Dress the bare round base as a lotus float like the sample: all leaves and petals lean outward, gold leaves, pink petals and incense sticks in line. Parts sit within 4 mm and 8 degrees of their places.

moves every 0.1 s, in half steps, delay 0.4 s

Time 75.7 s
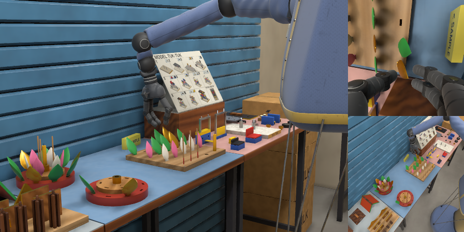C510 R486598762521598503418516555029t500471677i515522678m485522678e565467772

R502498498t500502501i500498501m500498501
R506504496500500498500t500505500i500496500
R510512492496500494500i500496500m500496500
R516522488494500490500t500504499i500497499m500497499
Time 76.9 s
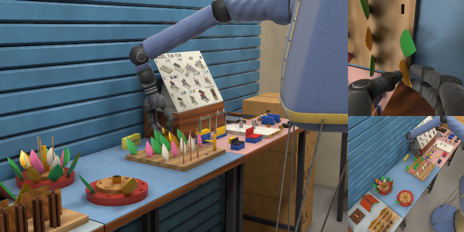C510 R492609762533594498422528556013t500482676i515517678m485517678e558473769

Rt500501500i500499500m500499499
Rt500507498i500498499m500497499
Rt500513495i500495497m500492496
Rt500515494i500491496m500489496
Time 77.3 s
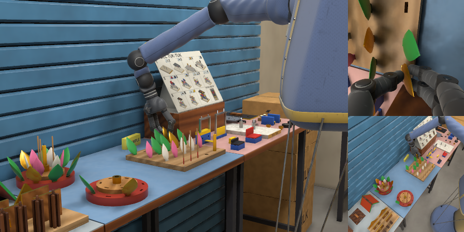C510 R493612761536593495423532555005t500485677i515512678m485512679e555474768

R502488498t500513494i500491496m500489495
R500480498
R500472498i500491496
R500464496
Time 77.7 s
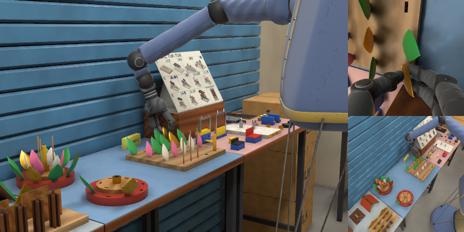C510 R493612761536593495423533555003t500486676i515510678m485511678e555474768

R496450484500498500500e494476496
R488436464498496500500e482454488
R475430432498494502500e472454482
R465432404498490502500e462464476
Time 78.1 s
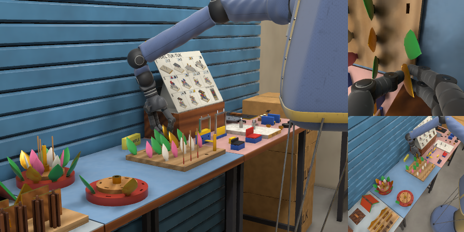C510 R493609761536593495423533555002t500487676i515510678m485511678e556473769

R459434388498488502500e450462469
R457434385498488502500e442452461
R457434385496488502500e439450457
R457438385496488502500e433442447
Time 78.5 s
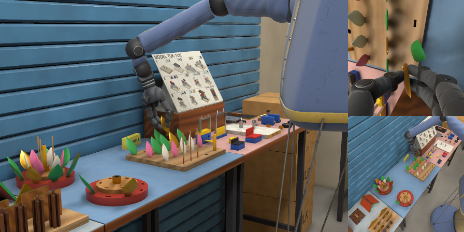C510 R490598754535593495421532553001t500487676i515510678m485510677e555465768

R457450383496488502500e429450441
R455458379496486502500e429468441
R452472375496486502500e429486441
R452484375496488502500e427492437
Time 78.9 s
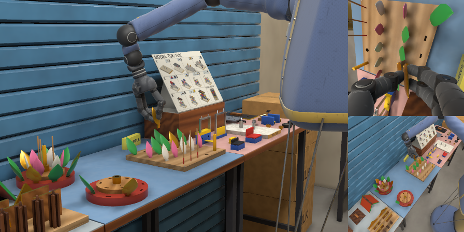C510 R479583727534594498416531544001t500487676i515510678m485510677e541451758

R452494373496486502500
R452496375496486502500
R452498373496486504500e427508425
R452498373496488504500e429504419
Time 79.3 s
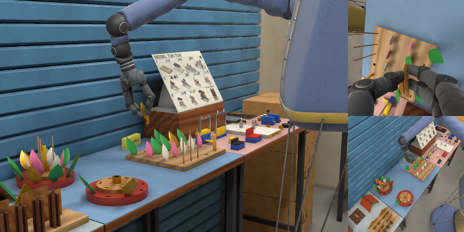C510 R470576705532595499412531536001t500487676i515510678m485510677e530445748

R454502373498488504500e429508413
R454510375498486504500e431518411
R452520377496486504500e433526407
R455534379496486502500e435534403
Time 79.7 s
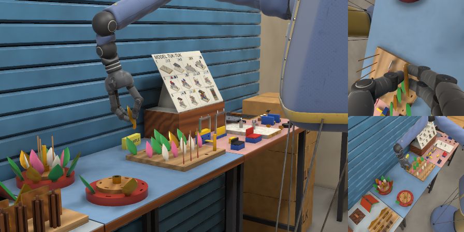C510 R459576678531595501408530525001t500487676i515510678m485510677e513445732

R457544383498486504500e439540401
R457554385498488504500e443548399
R459556386498488504500e449548397
R459558388498488504500e453552391
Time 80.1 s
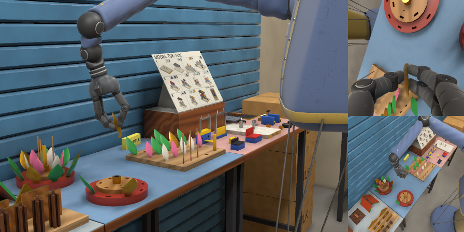C510 R447579649529596502405529514001t500487676i515510678m485510677e495449707

R461554394498488504500e461552394
R465550404498490504500e469548402
R477542436498492504500
R488534466
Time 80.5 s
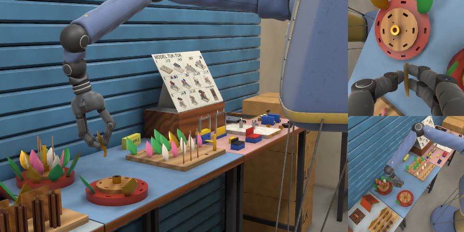C510 R438589628528596504404528506001t500487676i515510678m485510677e486456690

R496522490
Rt500512495i500490495m500491496
R502498500
hold
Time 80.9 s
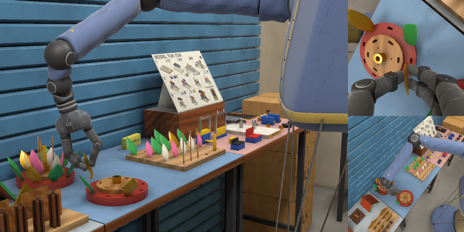C510 R430600608527596505404527498001t500487676i515510678m485510677e479465670

R502498498
R500500500494500496500
R498504504488500490500
R496508506490500490500
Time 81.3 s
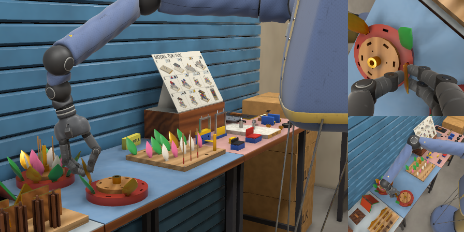C510 R430604607526596505404526498001t500487676i515510677m485510678e478467668

R500508502
R504502500
R508498500502500500500
R502500498508500494500
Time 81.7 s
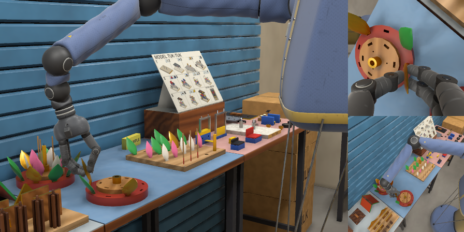C510 R429604607529596501404529497001t500487676i515510677m485510678e478469670

R494506492516500486500
R490510484520500482500e482522356
R490512482520500482500e488522340
R494504488514500488500e495520382
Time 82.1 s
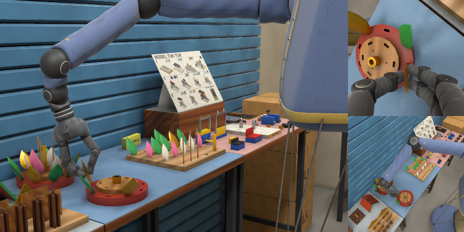C510 R430606608531595499405531496001t500487676i515510677m485510678e478470670

R498498494e499512440
R504498502
hold
hold
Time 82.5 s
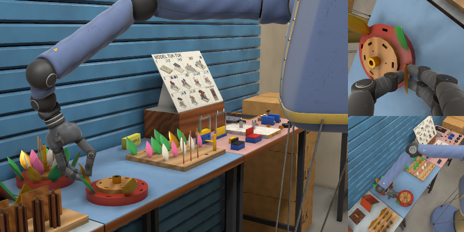C510 R428608607543590510410543501001t500487676i515510677m485510677e475473646

hold
R502502496
R502504498t500509496i500492497m500493498
R504506498t500503499i500497499m500498499
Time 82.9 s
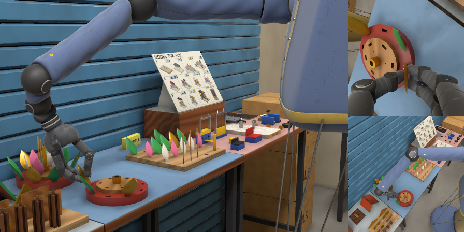C510 R427608606544589512410544502001t500487676i515510677m485510677e475474640

R504504498t500499500i500501500m500501500
Rt500498500i500502500m500502500
Rt500497500i500503500m500503500
Rt500496500i500504500m500504500
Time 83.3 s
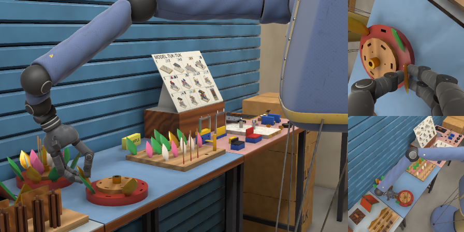C510 R427609606544589512410544502001t500487676i515510677m485510678e475475640

R502498500t500492500i500509500m500509500
hold
hold
Rm500503500
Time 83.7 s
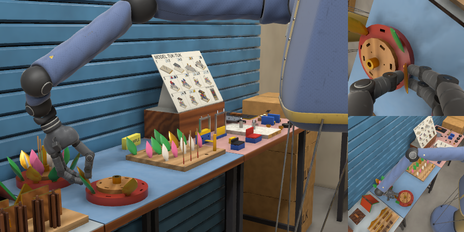C510 R427609606544589512410544502006t500484676i515512678m485512678e475475640

Ri500502500
hold
R504496498
hold
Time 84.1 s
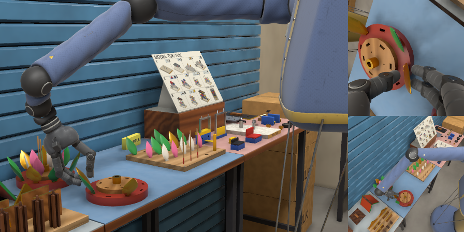C510 R427609606544589512410544502022t500477676i515521678m485521678e475475640

R504498500
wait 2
R498488498500500504500
R494478498500500510500
R490468498500500514500
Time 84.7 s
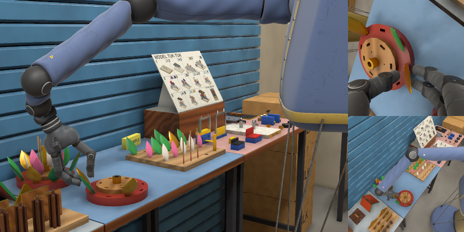C510 R428609606544589512410544502023t500477676i515522678m485522678e475475640

R486462500500500518500
R482454498500500522500
R482450502498498524500
R490446520492486516500
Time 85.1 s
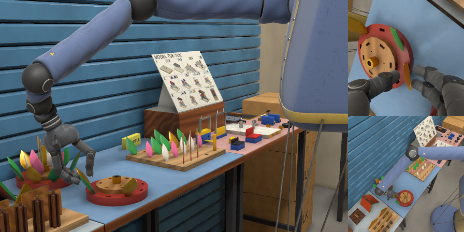C510 R427608606541590512409541502023t500476676i515522678m485522678e475472643

R501452546484472508500e517442576
R515470578474454504500e525440602
R525484600468442504500e536448628
R533492614466434508500e548458647
